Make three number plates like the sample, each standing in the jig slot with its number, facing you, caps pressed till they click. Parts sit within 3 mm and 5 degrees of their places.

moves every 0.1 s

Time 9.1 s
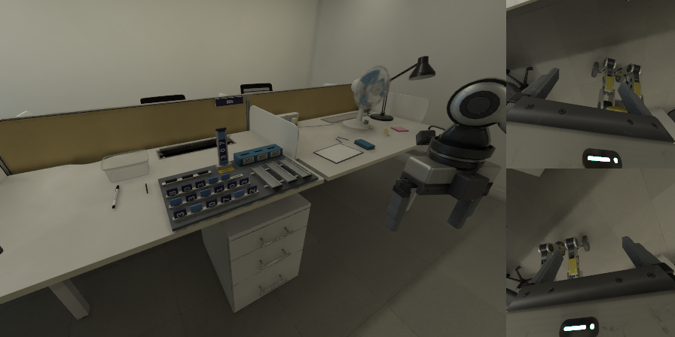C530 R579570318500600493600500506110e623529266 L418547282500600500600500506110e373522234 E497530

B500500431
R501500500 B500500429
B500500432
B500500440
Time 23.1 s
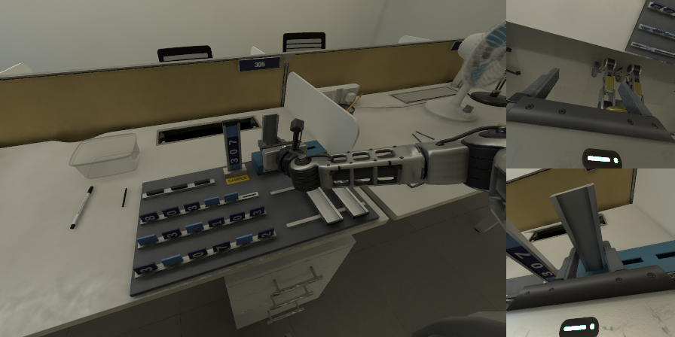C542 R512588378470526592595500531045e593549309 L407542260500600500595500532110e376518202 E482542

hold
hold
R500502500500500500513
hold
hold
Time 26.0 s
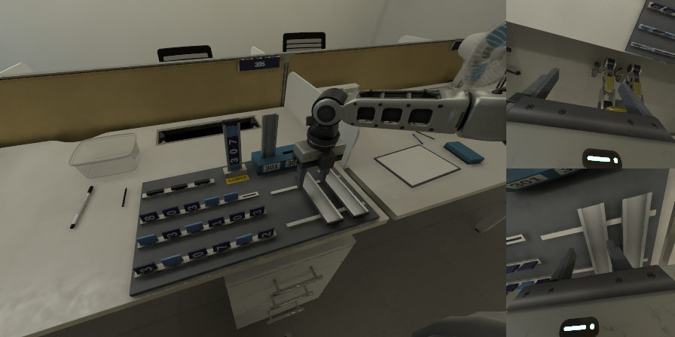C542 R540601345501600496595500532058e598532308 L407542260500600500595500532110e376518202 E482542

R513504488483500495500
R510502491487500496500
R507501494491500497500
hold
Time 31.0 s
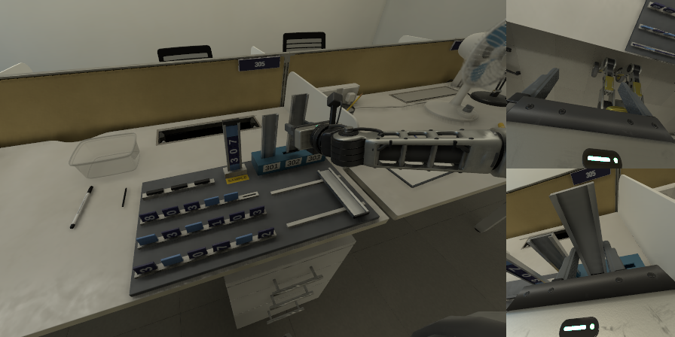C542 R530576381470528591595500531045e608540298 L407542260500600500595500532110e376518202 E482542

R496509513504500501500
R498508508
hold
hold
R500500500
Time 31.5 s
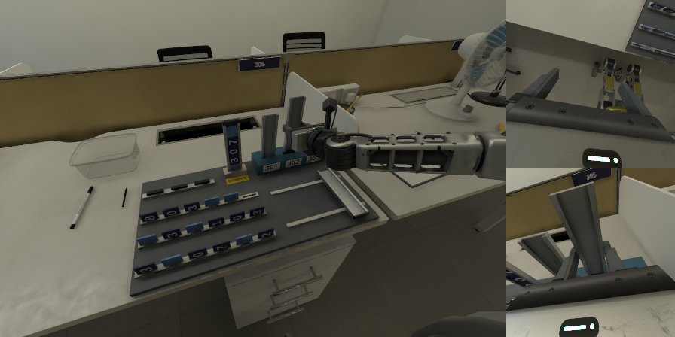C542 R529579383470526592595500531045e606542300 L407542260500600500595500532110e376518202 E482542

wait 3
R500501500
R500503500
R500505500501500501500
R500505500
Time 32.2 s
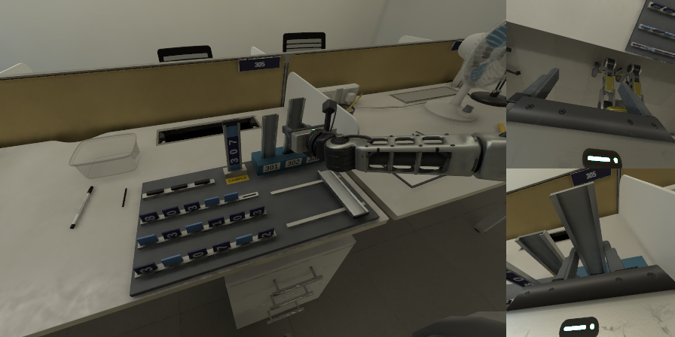C542 R529580383470525592595500531045e606542300 L407542260500600500595500532110e376518202 E482542

R500505500
R499505500
R500505499
R500505499
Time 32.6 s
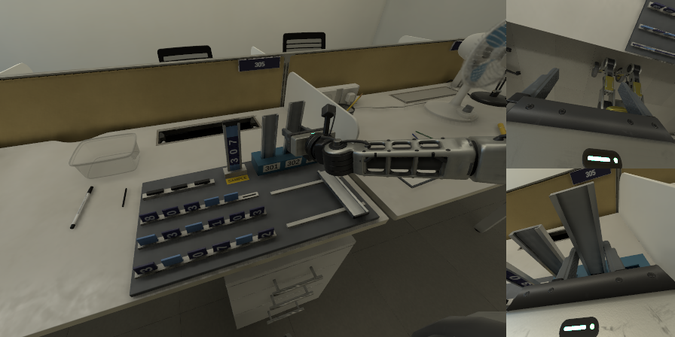C542 R529582383470525592595500531045e605543300 L407542260500600500595500532110e376518202 E482542

R500506500
R499506500
R499505500
R500505500
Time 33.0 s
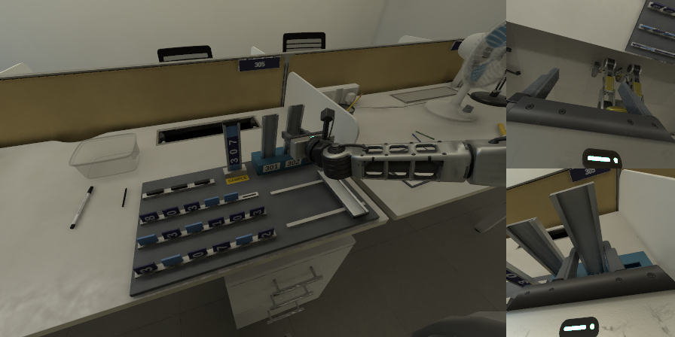C542 R529584383470525592595500531045e605545301 L407542260500600500595500532110e376518202 E482542

R500505500
R500505500
R499505500
R499506500
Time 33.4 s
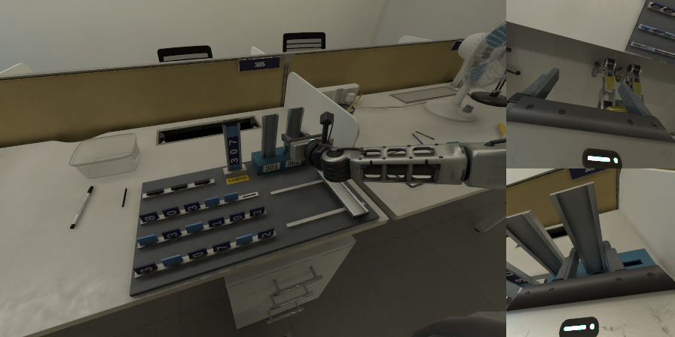C542 R529587384470525592595500531045e605546301 L407542260500600500595500532110e376518202 E482542

R500506499
R500505499
R500504500
hold
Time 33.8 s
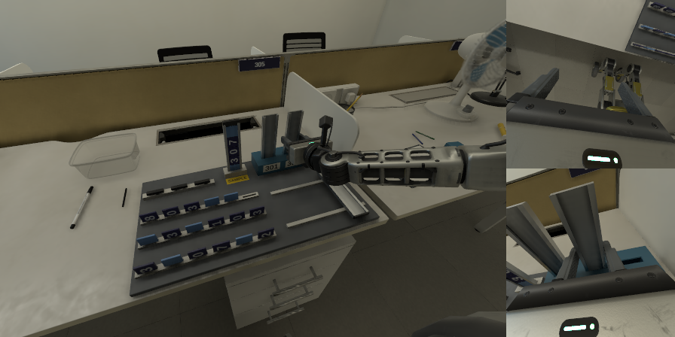C542 R529589383470525592595500531045e604547301 L407542260500600500595500532110e376518202 E482542

hold
hold
R500500500500500500500
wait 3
R500500500500500500513
hold
hold
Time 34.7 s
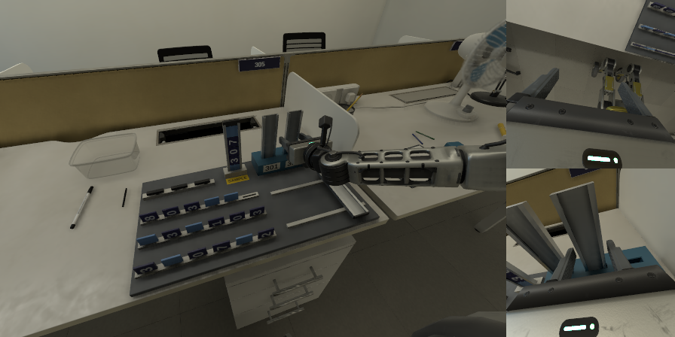C542 R529589383470525592595500531058e604547301 L407542260500600500595500532110e376518202 E482542

hold
hold
hold
R504501490496500499500
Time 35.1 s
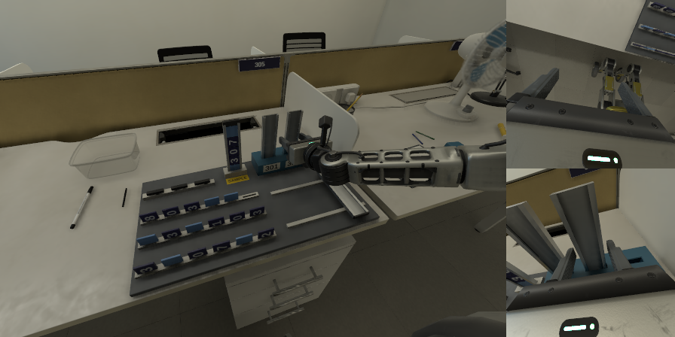C542 R529589383470525592595500531058e604547301 L407542260500600500595500532110e376518202 E482542

R507502479492500498500
R511503475488500496500
R513504475484500495500
R514506479482500494500
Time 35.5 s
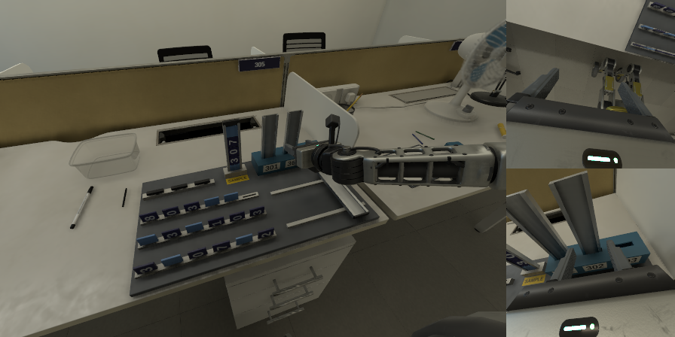C542 R533590375471538588595500531058e610542296 L407542260500600500595500532110e376518202 E482542

R514508483481500494500
R513509487480500494500
R514509488480500494500
R514509488481500494500
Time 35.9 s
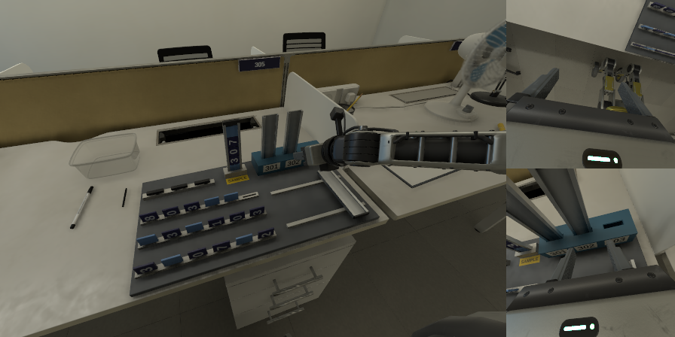C542 R539593368476563574595500531058e612537294 L407542260500600500595500532110e376518202 E482542

R514509487481500494500
R514508487480500494500
R514507487480500494500e498492504
R514507486481500494500e497493505
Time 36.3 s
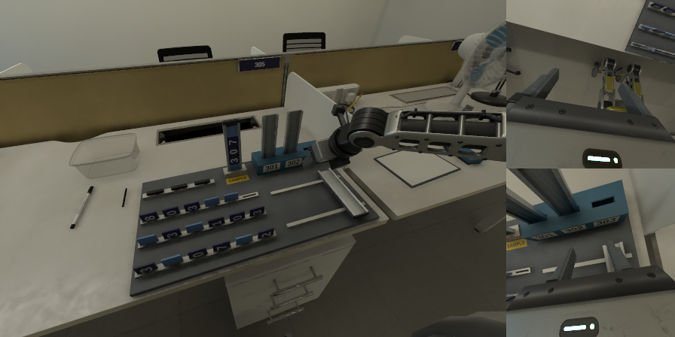C542 R546597362484585550595500531058e612534294 L407542260500600500595500532110e376518202 E482542

R514507486481500494500e495495507
R514507486480500494500e495496508
R514506486480500494500
R514506486481500494500
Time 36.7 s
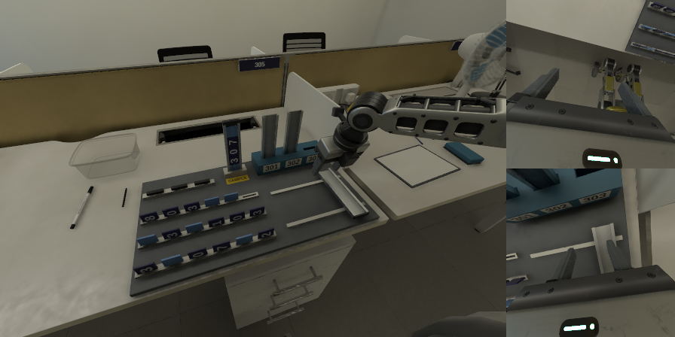C542 R552599356492597524595500531058e610532297 L407542260500600500595500532110e376518202 E482542

R514505486481500494500
R515505487481500494500
R514505487481500493500
R514505487482500493500
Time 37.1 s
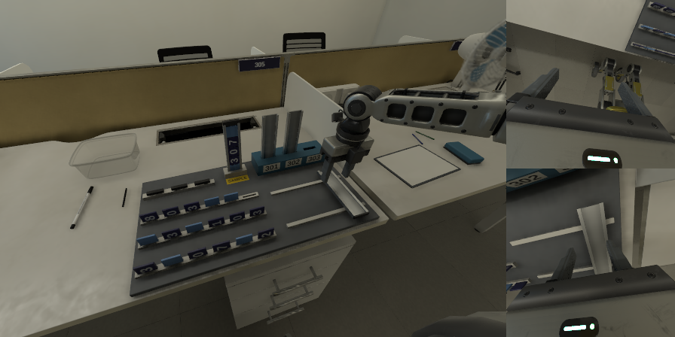C542 R558601351501600496595500531058e606532301 L407542260500600500595500532110e376518202 E482542

R513504488483500494500
R510502490487500496500
R506501493491500497500
hold
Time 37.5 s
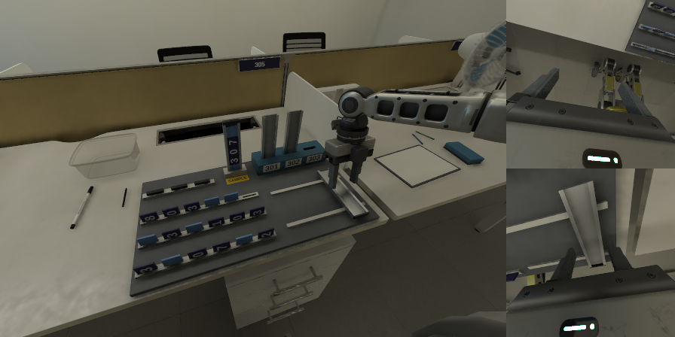C542 R562602347507597478595500531058e602533304 L407542260500600500595500532110e376518202 E482542

R501500499
hold
hold
R500500501
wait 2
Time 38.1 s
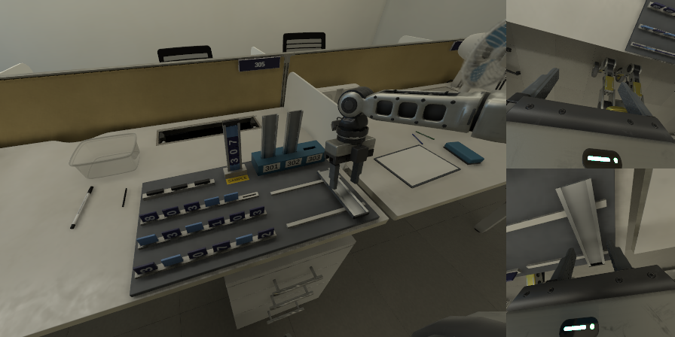C542 R563603346508597476595500531058e602533305 L407542260500600500595500532110e376518202 E482542

hold
R500508501
R500516501
R500520501
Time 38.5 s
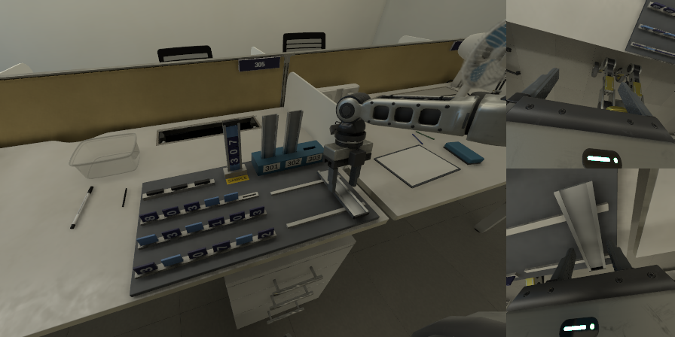C542 R563606347508597476595500531058e601534305 L407542260500600500595500532110e376518202 E482542

R500517501
R500511500e497499503
Re498497502
R500499500500500500500
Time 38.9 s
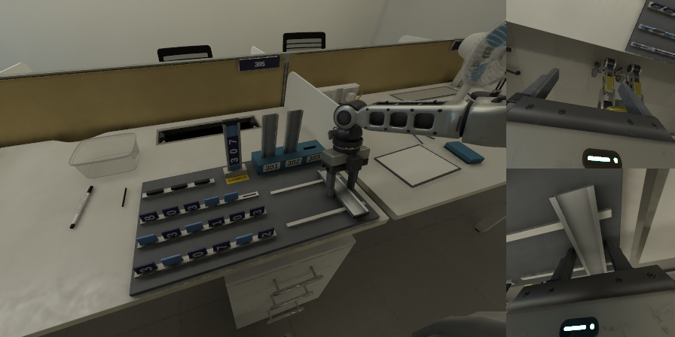C542 R563610347508597476595500531058e600534306 L407542260500600500595500532110e376518202 E482542

R500499500500500500460
R500500500500500500460
R500500500500500500460
R500500500500500500490
R500500500500500500490
R500500500500500500490
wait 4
